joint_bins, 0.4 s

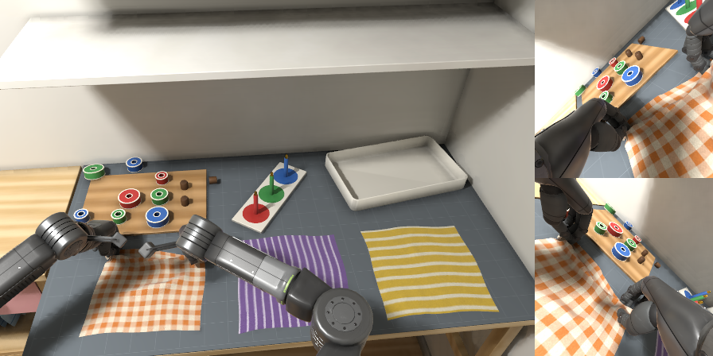R joints 116 26 -92 80 -111 66 -131, 699 -81 15, 1 1 -100, 98 18 1, 5, tips 16 45 121, 21 62 126, 4 69 124, -12 61 122, -28 90 109. L joints 111 26 -84 72 67 -68 39, 728 113 14, 0 -1 -100, -99 17 -1, 0, tips 15 -58 117, 20 -61 124, 5 -53 122, -12 -56 122, -28 -57 109. Torso joints 97. Base. Camera 39 -187 855, 74 -8 -67, -10 -100 1

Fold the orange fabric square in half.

129 128 128 127 129 130 128 0 128 128 128 128 127 127 128 127 127 128 128 128 128 128 128 129 128 128 128 128 127 128 0 128 128 128 128 129 128 128 128 128 128 128 128 128 128 128 128 128 128 128
